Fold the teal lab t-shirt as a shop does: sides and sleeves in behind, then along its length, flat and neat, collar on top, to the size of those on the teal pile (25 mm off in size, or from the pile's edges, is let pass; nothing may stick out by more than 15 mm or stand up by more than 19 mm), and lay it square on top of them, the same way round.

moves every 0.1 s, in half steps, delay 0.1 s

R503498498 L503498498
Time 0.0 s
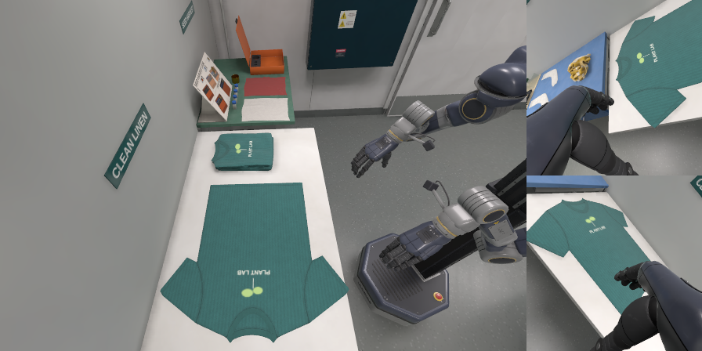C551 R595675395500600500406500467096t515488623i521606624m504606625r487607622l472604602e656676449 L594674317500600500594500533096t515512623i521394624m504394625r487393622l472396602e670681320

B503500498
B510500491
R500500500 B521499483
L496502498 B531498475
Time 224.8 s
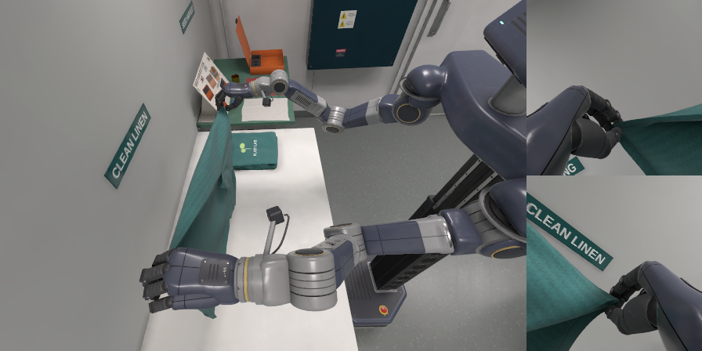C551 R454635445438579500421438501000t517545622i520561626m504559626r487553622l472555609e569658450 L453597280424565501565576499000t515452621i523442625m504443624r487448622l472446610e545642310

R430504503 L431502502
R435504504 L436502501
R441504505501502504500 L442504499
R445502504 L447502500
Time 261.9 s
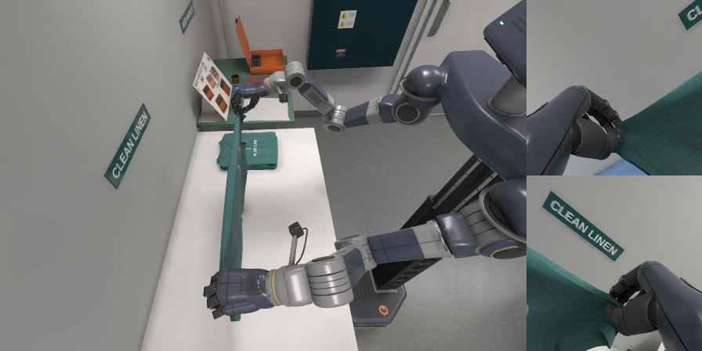C551 R475635438451587500413451501000t517545622i521560626m504558625r488554622l472555610e572659452 L473635282451587501587549499000t517455622i521440625m504442625r487447622l472445609e557662310

R552534498501500494500 L553536497501500494500
R552538498500500493500 L552538498500500493500
R552542498500500493500 L550540497500500493500
R552544498500500493500 L552542498501500492500
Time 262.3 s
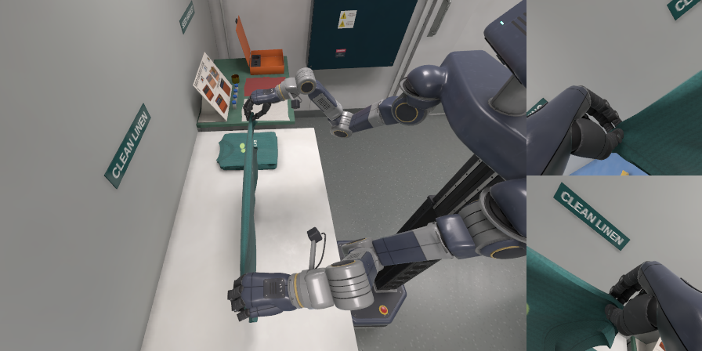C551 R485643438455589500411455501000t517544622i521560626m504558625r488554622l472555610e580666451 L484643282455589500589545499000t517455622i521440625m504442625r487447622l472445609e563669311

R553544500501500492500 L552546498501500492500
R553544500501500492500 L553546497500500493500
R553546500501500492500 L553546497500500493500
R552546498501500492500 L553546497501500492500t502478489
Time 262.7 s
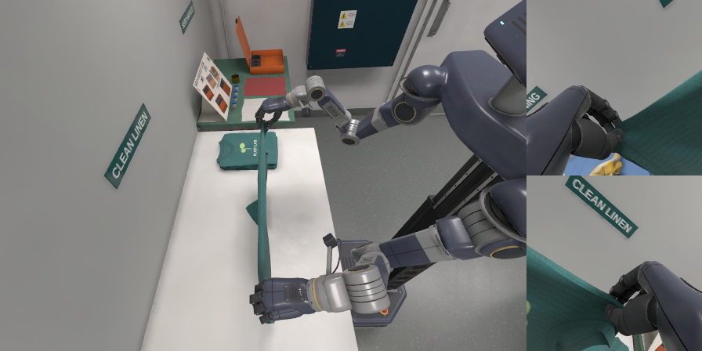C551 R496653438460592500408460500000t517544622i521560626m504558625r488554622l472555610e589674447 L495653282460592500592540499000t517455622i521440625m504442625r487447622l472445609e572676311

R553546497500500493500 L553546497501500492500
R554546499500500493500 L553546500500502493500
R556542500501500492500 L554544499500502493500m500508496
R556540500501500492500e545522466 L556542498501500492500
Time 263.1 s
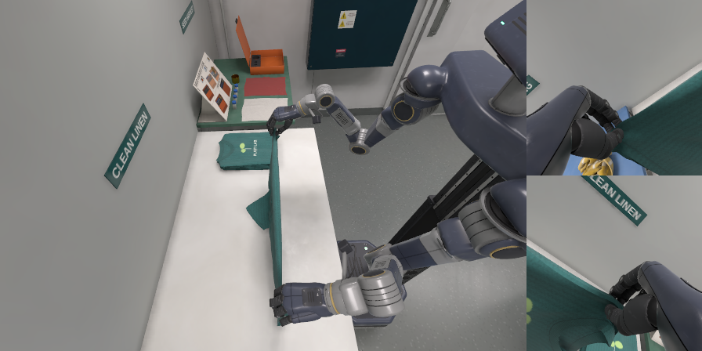C551 R508663438465594500406465500000t517544622i521560626m504558625r488554622l472555610e600682440 L506663282465594500594535499000t517455622i521440625m504442625r487447622l472445609e584683310

R553540500500500493500 L554540499500500493500i499518493
R552538498500500493500 L552538498500500493500
R550538500500500493500 L549538498500500493500
R546538500501500494500 L546540498501500494500r500501500
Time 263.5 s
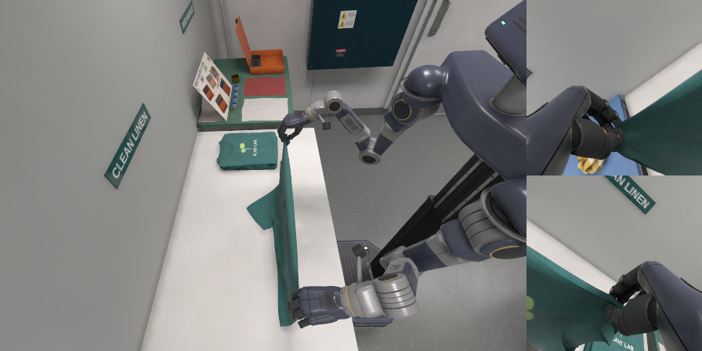C551 R520673438470595500405470501000t517544622i521560626m504558625r488554622l472555610e612688427 L519673282470596500596530499000t516455622i521440625m504442625r487447622l472445609e600688309

R542538499501500494500 L542538499501500494500
R539536498501500494500 L539538498
R536536501501500494500 L534536499499500496500
R533534500 L532534499
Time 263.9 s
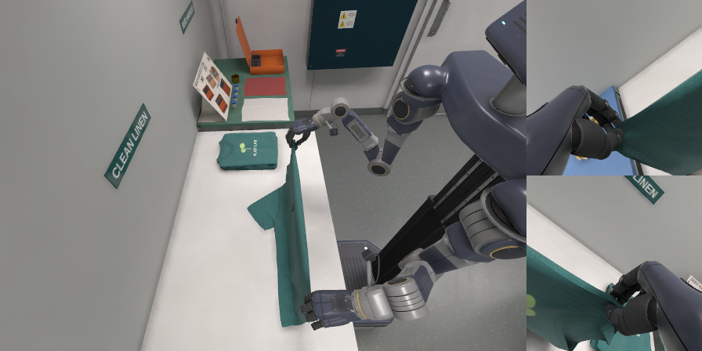C551 R528680437473596500404473500000t517544622i521560626m504558625r488554622l472555610e617690416 L526681282473596500596527499000t516455622i521440625m504442625r487447622l472445609e612690308

R528530501500500497500 L527532499500500497500
R524526502499500496500 L524528499500500497500
R516516501 L516516501
hold
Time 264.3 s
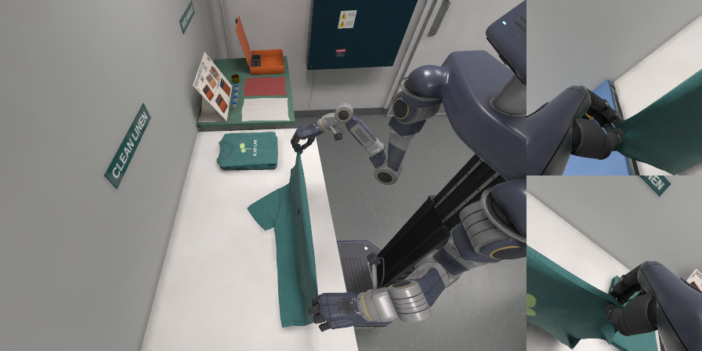C551 R533687437476597499403476500000t517544622i521560626m504558625r488554622l472555610e620690405 L532687282475597500597525499000t516455622i521440625m504442625r487447622l472445609e624689307

hold
hold
hold
hold
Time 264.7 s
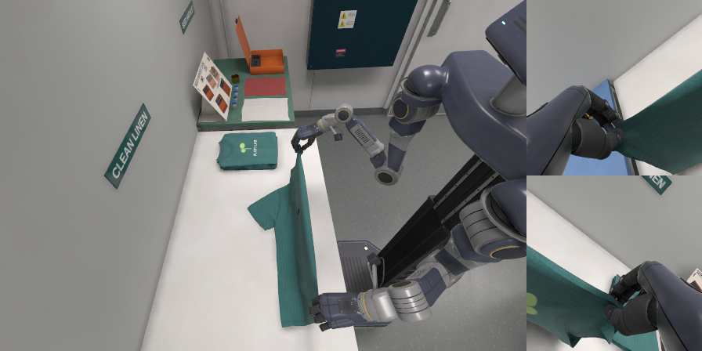C551 R533687437476597500403476500000t517544622i521560626m504558625r488554622l472555610e620690404 L532687282475597500597525499000t516455622i521440625m504442625r487447622l472445609e625689306

hold
hold
hold
hold
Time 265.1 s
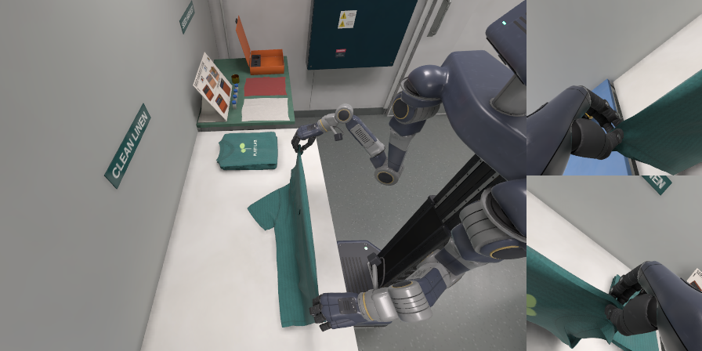C551 R533687437476597500403476500000t517544622i521560626m504558625r488554622l472555610e620690404 L532687282475597500597525499000t516455622i521440625m504442625r487447622l472445609e625689306

hold
hold
hold
hold
hold
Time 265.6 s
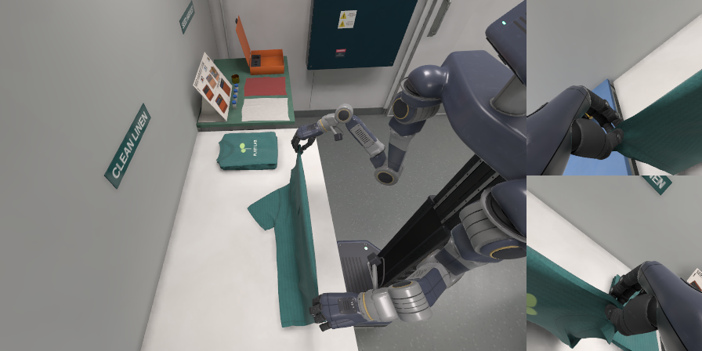C551 R533687437476597500403476500000t517544622i521560626m504558625r488554622l472555610e620690404 L532687282475597500597525499000t516455622i521440625m504442625r487447622l472445609e625689306

hold
R487506502502502499500 L489506498500500497500
R473512501502502496500 L473514498499500496500
R464520499501500494500 L463520501501500494500
R461526502501500494500 L463524501501500494500
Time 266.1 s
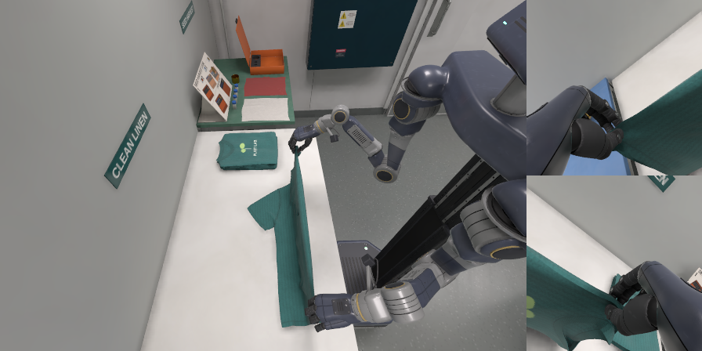C551 R529689437478598500402478501000t517544622i521560626m504558625r488554622l472555610e620690407 L528690282478597500597522499000t516455622i521440625m504442625r487447622l472445609e621690307

R461532502500500493500 L462532499500500493500
R461536502500500493500 L462536499500500493500
R458538501501500494500 L457538500500500493500
R456538501501500494500 L456538501500500493500
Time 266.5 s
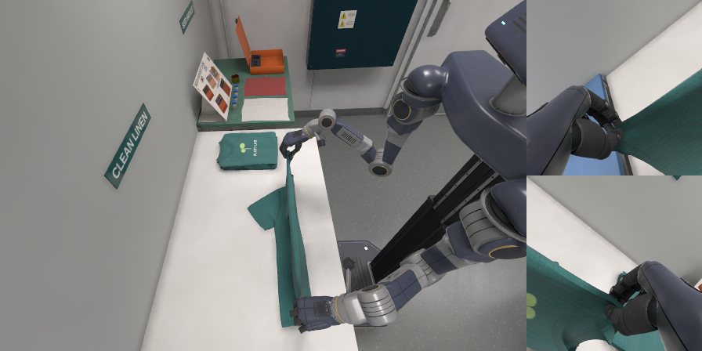C551 R520697437484599500401484501000t517544622i521560626m504558625r488554622l472555610e617690415 L519697282484599501599516499000t516455622i521440625m504442625r487447622l472445609e613690308

R454540500500500493500 L454540500500498493500
R453542501501500492500e474490548 L454542500500498493500
R454542502501500492500e471488547 L454540500500500493500e455492514
R456542501500500493500e469488541 L457540500498500491500
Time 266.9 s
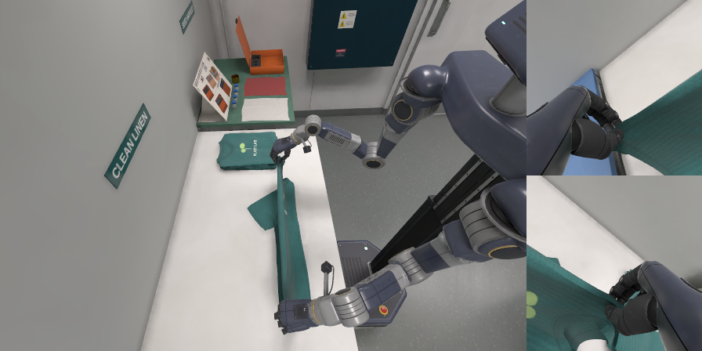C551 R509706438490600500400490501000t517544622i521560626m504558625r488554622l472555610e611688425 L508707282490599501599510499000t516455622i521440625m504442625r487447622l472445609e604689309

R459540499500500493500 L459540499498500494500
R460538500500500493500 L460538497498500494500
R463534501501502494500 L463534498500500493500
R467532500501502494500 L466532498501500494500
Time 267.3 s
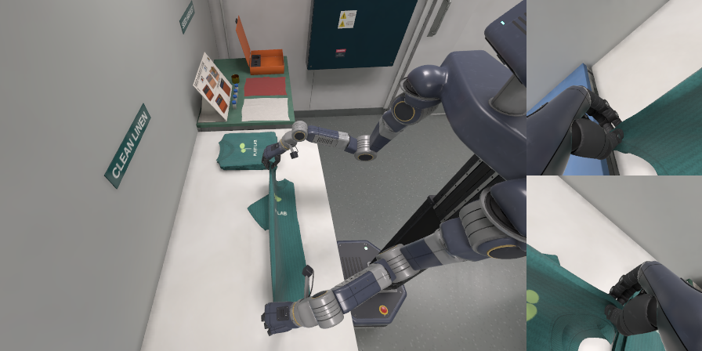C551 R500716438496600500400496500000t517544622i521560626m504558625r488554622l472555610e604685433 L499716282496600500600504499000t516455622i521440625m504442625r487447622l472445609e595687311

R472528499499500496500 L472528499499500496500
R477524500499500496500 L477522500
R488514501 L489512498499500498500
hold
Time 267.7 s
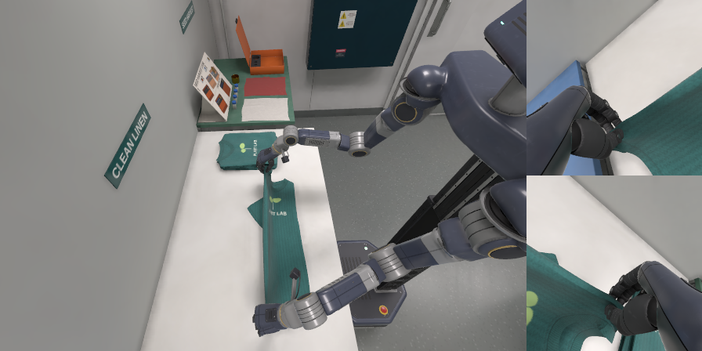C551 R494722438501600500400501501000t517544622i521560626m504558625r488554622l472555610e597683436 L492722282500600500600500499000t516455622i521440625m504442625r487447622l472445609e588684311

hold
hold
hold
L502500499
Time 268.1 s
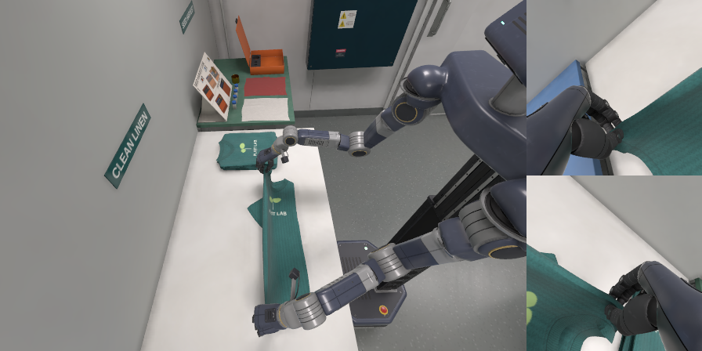C551 R494722438500600500400500501000t517544622i521560626m504558625r488554622l472555610e597682436 L493722282500600500600500499000t516455622i521440625m504442625r487447622l472445609e587684311

R504498499 L504500499 B501500500
R507498500 L509500498 B503500500
R513498500 L513498498 B505500500
R516498501 L516498498 B507500500
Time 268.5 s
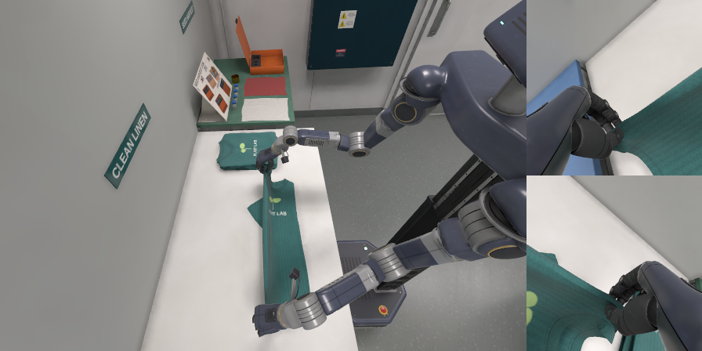C551 R494722438500600500400500501000t517544622i521560626m504558625r488554622l472555610e597683436 L493722282500600500600500499000t516455622i521440625m504442625r487447622l472445609e587685311

R518500501 L518500501 B509500500
R523500500 L523500500 B511500500
R526498501 L526500498 B512500500
R528498501 L528498497 B513500500
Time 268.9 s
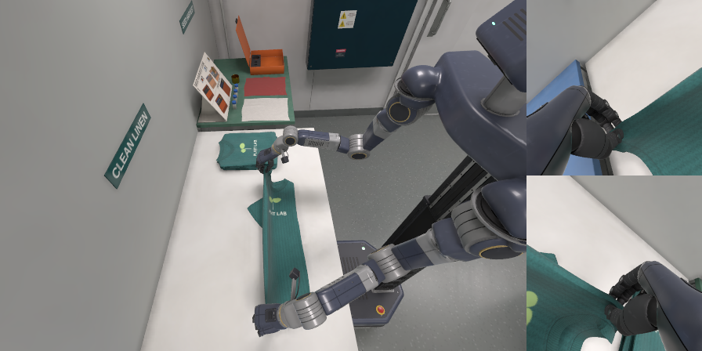C551 R494722438500600500400500501000t517544622i521560626m504558625r488554622l472555610e596684434 L493722282500600500600500499000t516455622i521440625m504442625r487447622l472445609e587686311

R530498500 L530498500 B514500500
R533498500 L533498500 B515500500
R533500500 L533498497 B515500500
R533500500 L533500497 B516500500
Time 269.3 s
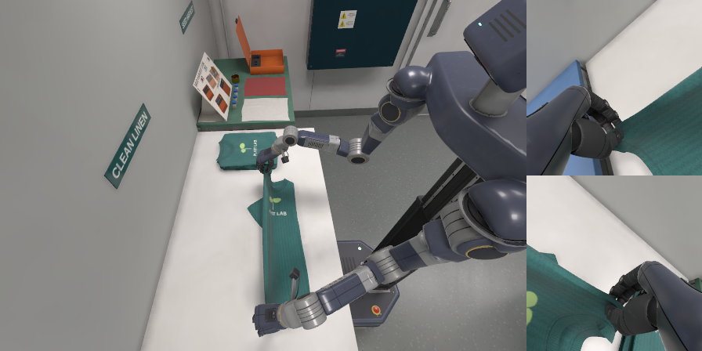C551 R494722438500600500400500501000t517544622i521560626m504558625r488554622l472555610e596686430 L493722282500600500600500499000t516455622i521440625m504442625r487447622l472445609e587688311

R533498500 L534500499 B516500500
R533498500 L533500500 B515500500
R533498500 L530498500 B515500500
R530498500 L532498499 B514500500
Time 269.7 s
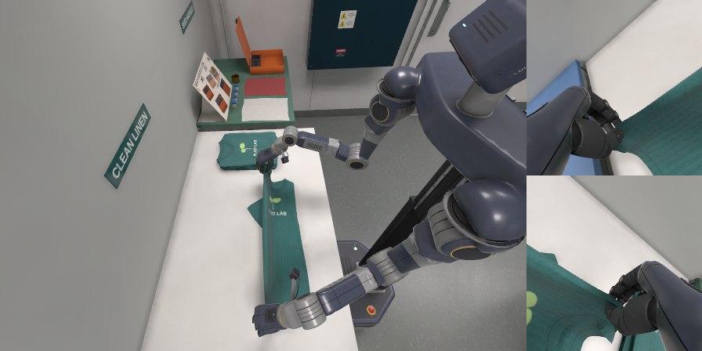C551 R494722438500600500400500501000t517544622i521560626m504558625r488554622l472555610e594688424 L493722282500600500600500499000t516455622i521440625m504442625r487447622l472445609e587689310

R528500501 L529500498 B513500500
R526498501 L527500499 B512500500
R523498500 L523498500 B511500500
R520500500 L520498500 B509500500
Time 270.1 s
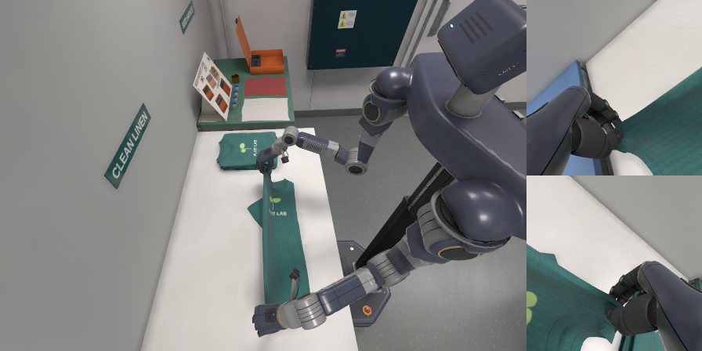C551 R494722438500600500400500501000t517544622i521560626m504558625r488554622l472555610e592689418 L493722282500600500600500499000t516455622i521440625m504442625r487447622l472445609e588690308

R516498501 L517498499 B507500500
R513498500 L513500500 B505500500
R508498501 L507498500 B503500500
hold
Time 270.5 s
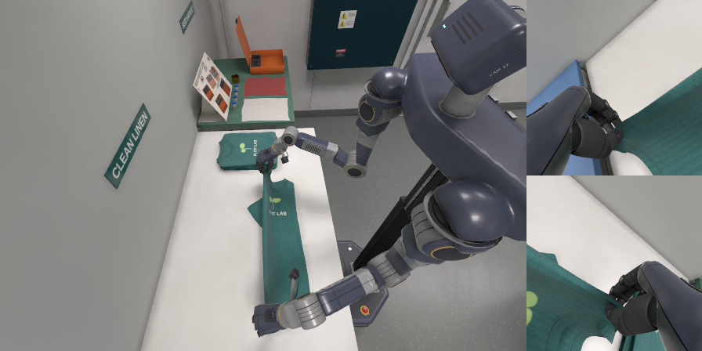C551 R494722438500600500400500501000t517544622i521560626m504558625r488554622l472555610e590690415 L492722282500600500600500499000t516455622i521440625m504442625r487447622l472445609e588690308

hold
hold
hold
hold
hold
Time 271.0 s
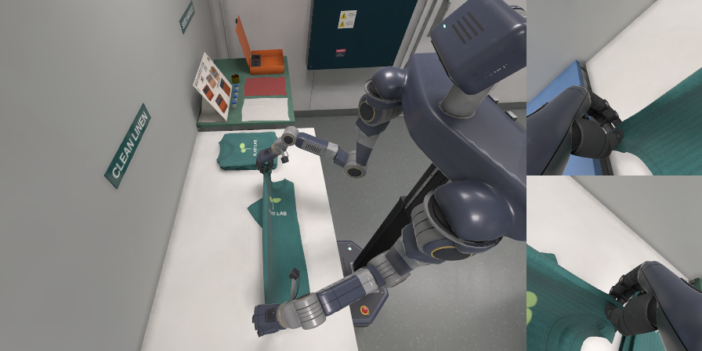C551 R494722438500600500400500501000t517544622i521560626m504558625r488554622l472555610e590690415 L492722282500600500600500499000t516455622i521440625m504442625r487447622l472445609e587690308

R493508500500500497500 L493506500500500497500
R483516501501500494500 L483516501501500494500
R476522501500500493500 L476522501500500493500
R473524501500500493500 L473524501500498493500
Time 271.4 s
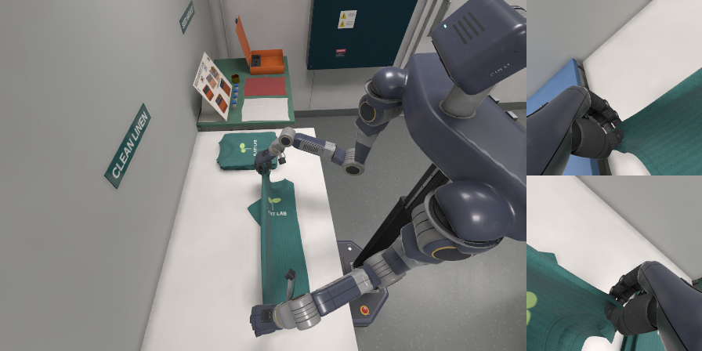C551 R490725438504600500400504501000t517544622i521560626m504558625r488554622l472555610e587689420 L489725282504600500600496498000t516455622i521440625m504442625r487447622l472445609e582690309

R471526502501500492500 L471526502498498491500
R470528500500500490500 L470528500500500490500
R467530500500500490500 L467528500500500490500
R466530498500500490500 L466530501499500488500
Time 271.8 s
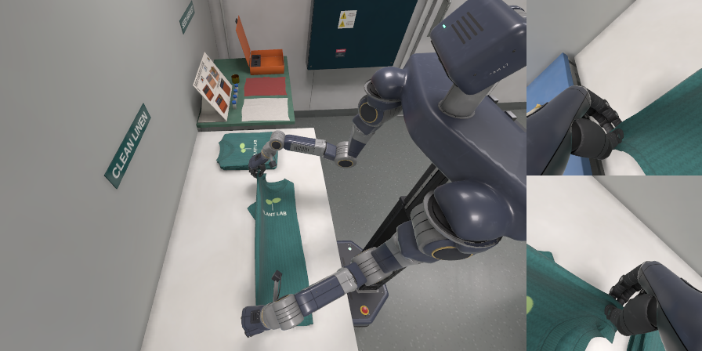C551 R484731438511599500401511501000t517544622i521560626m504558625r488554622l472555610e582688427 L483731282510599500599490499000t516455622i521440625m504442625r487447622l472445609e575689310

R467530500500500487500l500499500 L466530501500500487500
R467530500500500487500 L467528500500500487500
R469526499499500488500 L469526499499500488500
R472524499500500490500 L472524499498500491500
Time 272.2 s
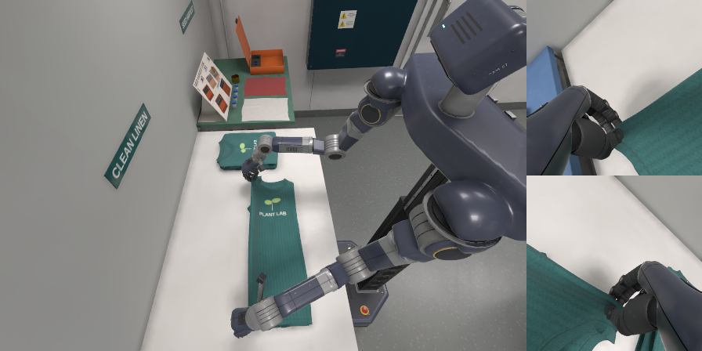C551 R477738438521598500402521500000t517544622i521560625m504558625r488554622l472555610e571683434 L476738283521598500598479499000t516455622i521440625m504442625r487447622l472445609e563685311

R476520501501502492500 L474520499498500491500
R480516500500502493500 L480516500498500491500
R489508498499500496500t502523488 L490508500
hold
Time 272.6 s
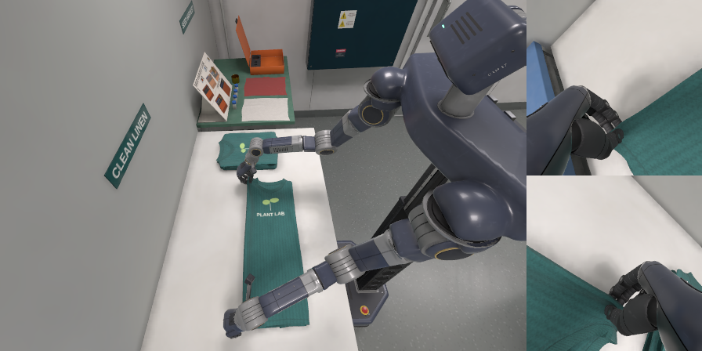C551 R471742438527596499404527501000t517544622i521560625m504558625r488554622l472554610e561679437 L470742283528596499596472499000t516455622i521440625m504442625r487447622l472445609e553681310

hold
hold
R503498500
hold
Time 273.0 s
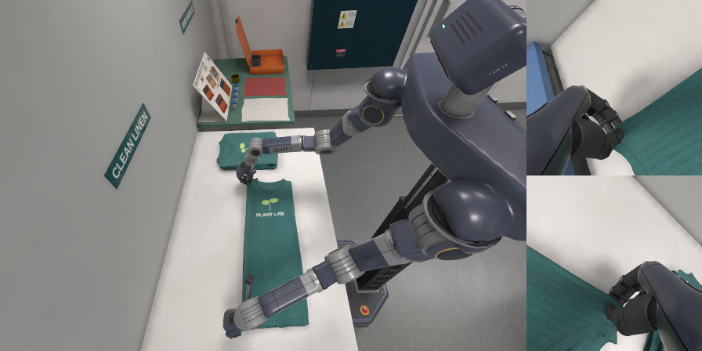C551 R472742437527596499404527501000t517544622i521560625m504558625r488554622l472554610e560678438 L470742283527596499596473499000t516455622i521440625m504442625r487447622l472445609e553681310

hold
hold
hold
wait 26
R496502501502500499500 L497504500500500497500
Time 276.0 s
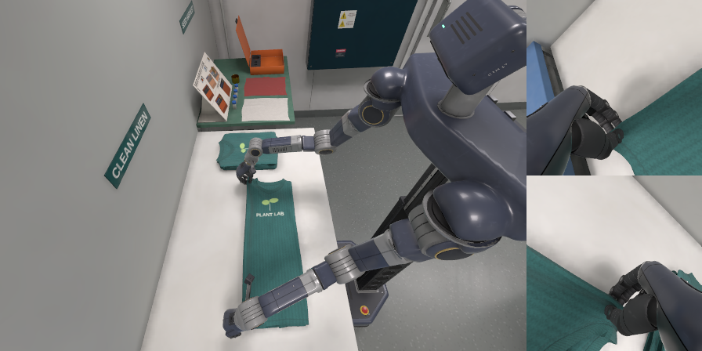C551 R471742438527596499404527501000t517544622i521560625m504558625r488554622l472554610e560678438 L470742283527596499596473499000t516455622i521440625m504442625r487447622l472445609e553681310

R490508500500500497500 L492510499
R483512498499500496500 L487512500501500494500
R480514497501500494500 L486514501501500494500
R479514499501500494500 L484514502501498494500
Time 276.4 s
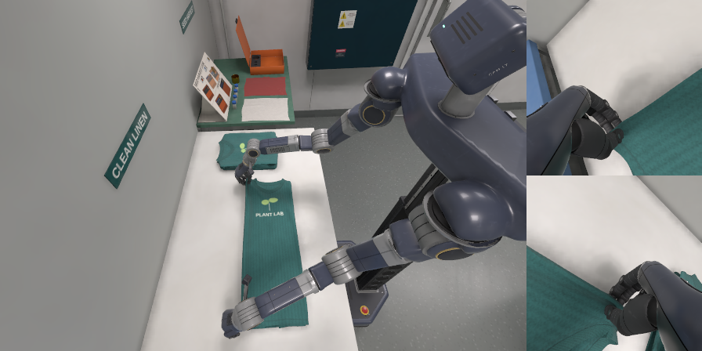C551 R469745437530595499405530501000t517544622i521560625m504558625r488554622l472554610e554675438 L468745283531595500595469499000t516455622i520440625m504442625r487447622l472445609e548678308

R482516499501500494500 L487516502500500493500
R480514497501500494500 L487514502499500496500
R480512497501500494500 L487512502499500496500
R483510498499500496500 L488512501499500496500
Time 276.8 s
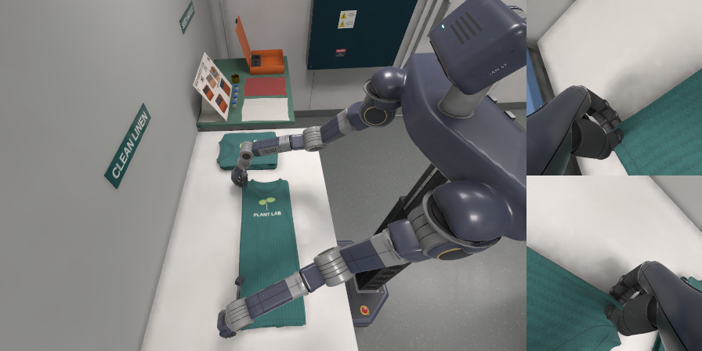C551 R464748437535594500406535501000t517544622i521560625m504558625r488554622l472554610e547671436 L465748284534594500594466499000t516455622i520440625m504442625r487447622l472445609e543675307

R488508497499500496500 L490510500499500496500
R495504496 L496504501
hold
hold
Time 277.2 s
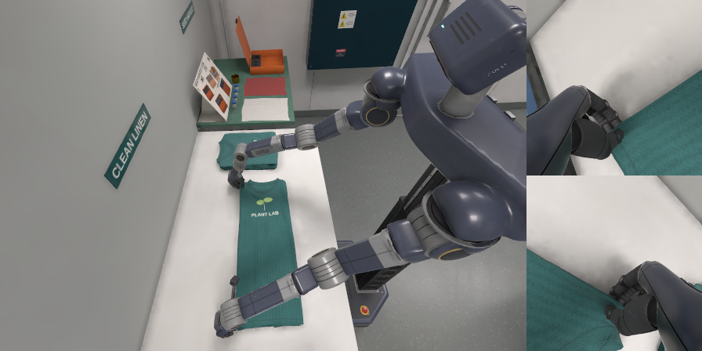C551 R461750437538593499407538501000t517544622i521560625m504558625r488554622l472554610e540666434 L462750284538593499593462499000t516455622i520440625m504442625r487447622l472445609e539671304

hold
hold
R503498500
hold
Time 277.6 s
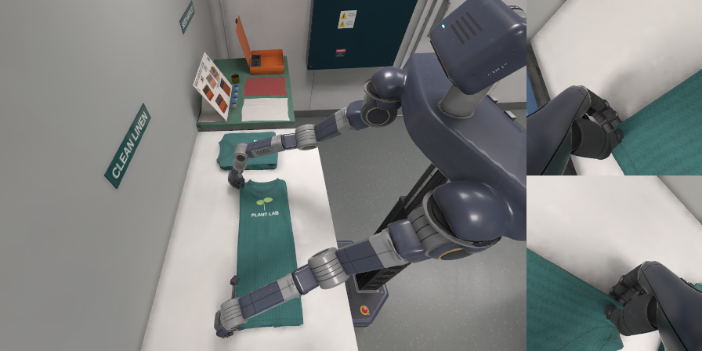C551 R461750437537593499407537501000t517544622i521560625m504558625r488554622l472554610e540666434 L463750284537593499593463499000t516455622i520440625m504442625r487447622l472445609e539671304

R508492501501500504500 L506494501501500504500
R521484501502500509500 L512484499502500509500
R534478502500500513500 L522476499500500513500
R537472502500500513500e567536519 L526472498498500514500
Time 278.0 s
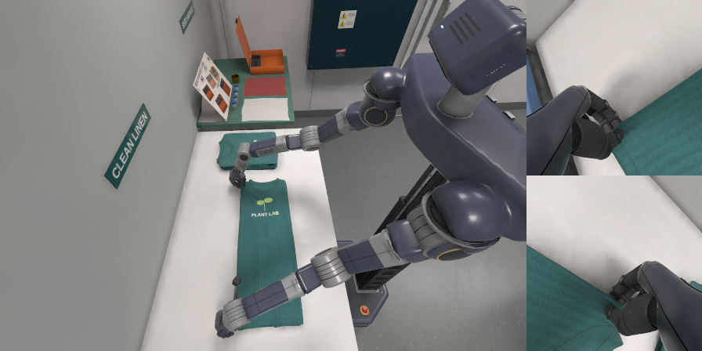C551 R464748437532595500405532501000t517544622i521560625m504558625r488554622l472554610e549673437 L464747284532595500595468499000t516455622i520440625m504442625r487447622l472445609e545676307

R538470501500500513500 L529470498500500513500
R537468499500500513500 L529468498502500513500
R537466499500500513500 L533466497501500512500
R537462499501500512500 L538462497501500512500
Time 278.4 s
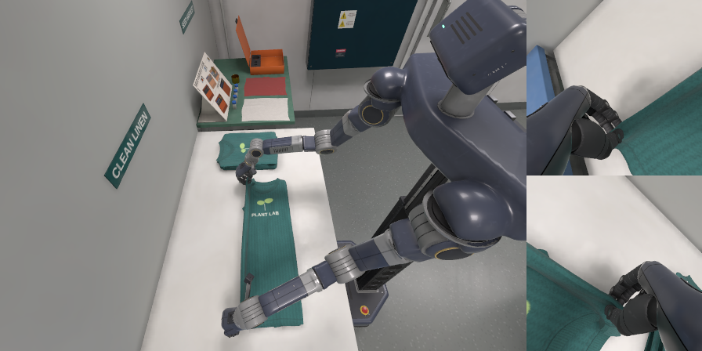C551 R471742437523597500403523501000t517544622i521560626m504558625r488554622l472554610e561679438 L469741284523597500597477499000t516455622i520440625m504442625r487447622l472445609e553681310

R540458500500500510500 L542460499501500512500
R540456500498500511500 L544458499501500512500
R542456499498500511500 L544456499500500510500
R543454500500500510500 L544456499500500510500
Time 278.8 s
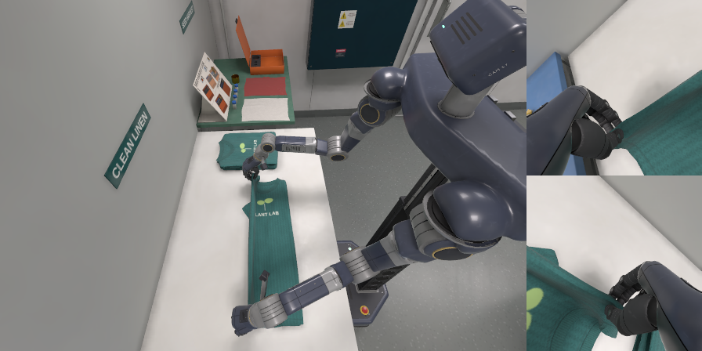C551 R479733437513599499401513501000t517544622i521560626m504558625r488554622l472554610e574685433 L478732284514599500599486499000t516455622i520440625m504442625r487447622l472445609e566686311

R543452500501500512500 L544458499501500512500
R544452502501500512500 L546458495501500512500
R544450502500500510500 L548456496500500510500
R544448502500500510500 L548454496500500510500
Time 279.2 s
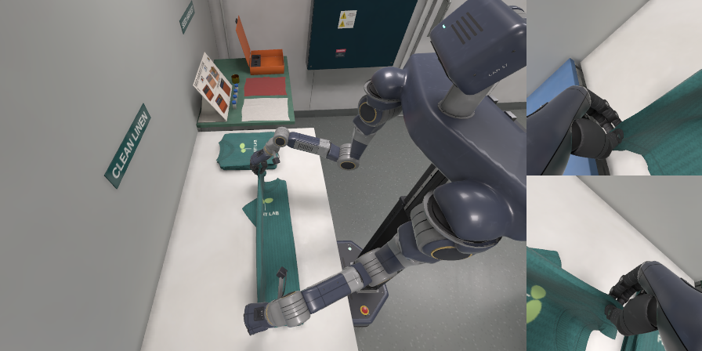C551 R488722437504600500400504501000t517544622i521560626m504558625r488554622l472554610e584688424 L487723283505600500600495499000t516455622i520440626m504442625r487447622l472445609e578689309

R544448502500500510500 L545454496500500510500
R541446501500500510500 L542452496500498510500
R538444501499500508500 L542448496502498509500
R538442501499500508500 L540446497502500509500
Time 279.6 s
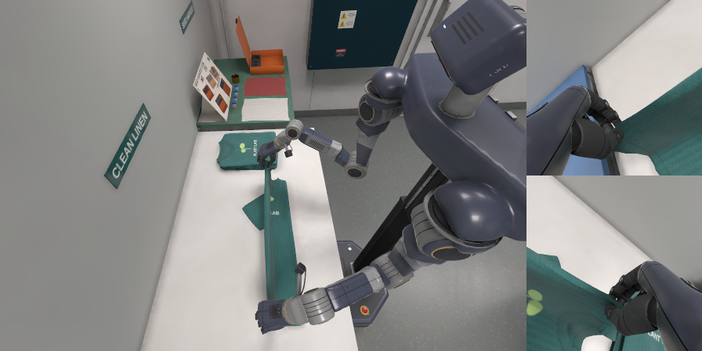C551 R497710437496600500400496501000t517544622i521560626m504558625r488554622l472554610e591690414 L496712283496600499600504499000t516455622i520440626m504442625r487447622l472445609e590690307

R538440501500498507500 L538442497502500509500
R536438501500500507500 L535440496502500509500
R528438501499500508500 L530438497499498508500
R521438501500500510500 L523438497499498508500
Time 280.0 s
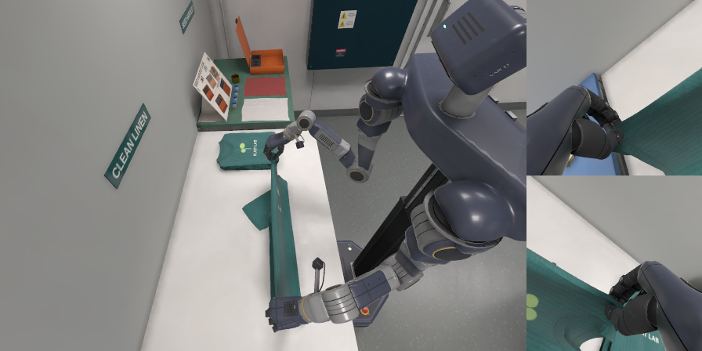C551 R504697437489599500401489501000t517544622i521560626m504558625r488554622l472554610e592690409 L504699283489599500599511499000t516455622i520440626m504442625r487447622l472445609e596690306

R513434500500500510500 L514434499502500509500
R508426501500500510500t502523489 L508426497501500512500
R504422502500498510500 L505422496501498512500
R503422500498498511500e482494566 L503424498500500510500
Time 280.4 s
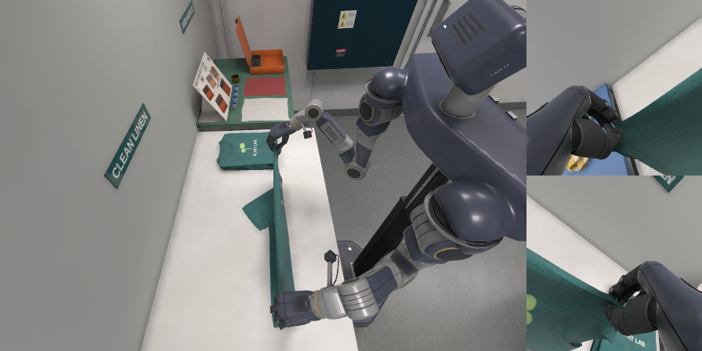C551 R507682437481598501402481501000t517544622i521560626m504558625r488554622l472554610e591690413 L507684283481598500598519499000t516455622i521440626m504442625r487447622l472445609e593690307

R503432500498500511500r500499500e486492561 L503432498500500510500
R506448501499500508500i499481493 L505446496500498507500
R509470498 L509470496501498504500e466496508
R514494499m500490496 L515496496
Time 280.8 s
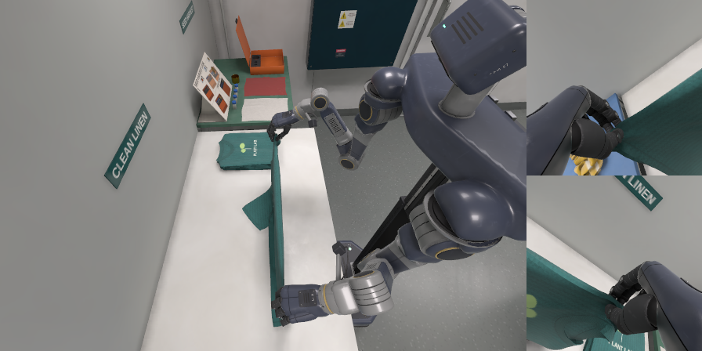C551 R508669437475597500403475501000t517545622i521560626m504558626r487553622l472554610e587688425 L507670283475597500597525499000t516455622i521440626m504442625r487447622l472445609e579689309

R526516501500500497500t502523488r500498499 L526518498500500497500
R536530501501500494500l500499500 L536532498501500494500
R537534499501500494500t502524488 L538536497501500494500
R534532499499500496500 L533534497501500494500
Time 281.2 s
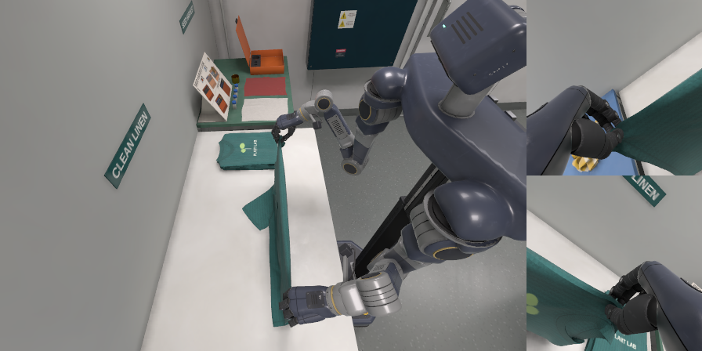C551 R513673438477597500403477500000t516544622i520560626m503558626r487553622l472554610e590689418 L513675283477597500597523499000t516455622i521440626m504442625r487447622l472445609e588690308

R527530499499500496500i499480492 L529530498499500496500
R523528500501500494500 L524526499499500496500
R518520501i500480492 L517520499
hold
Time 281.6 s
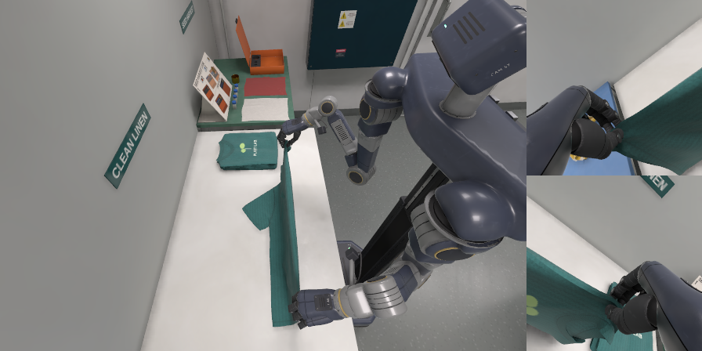C551 R519680437481598500402481500000t516545622i519560626m503558626r487552622l472553610e592690405 L519682282481598500598519499000t516455622i521440626m504442625r487447622l472445609e602688306

hold
L503498500
hold
R503500500
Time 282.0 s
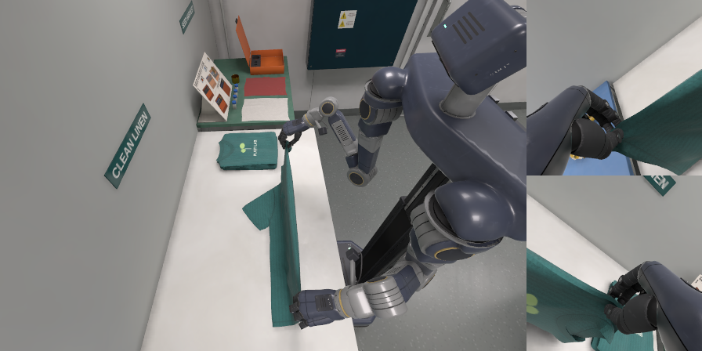C551 R519680437481598500402481500000t517545622i522560626m503558626r487552622l472553610e593689403 L519682283481598500598519499000t516455622i521440626m504442625r487447622l472445609e605688306

hold
hold
hold
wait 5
R488504501499500498500 L489506498500500497500
